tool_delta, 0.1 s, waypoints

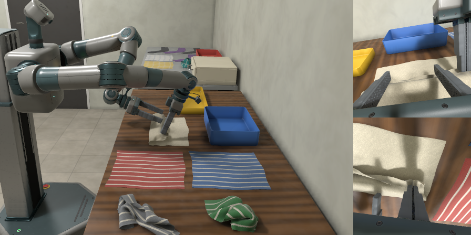R -43 628 1394, -38 93 0, 0 0 -100, 2. L -66 609 1533, 93 38 0, 0 0 -100, 110. Base. Camera 676, 1 37 93, 100 -2 0

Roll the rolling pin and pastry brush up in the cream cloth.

R499499500500500500498 L492502503500503500500 B499500500
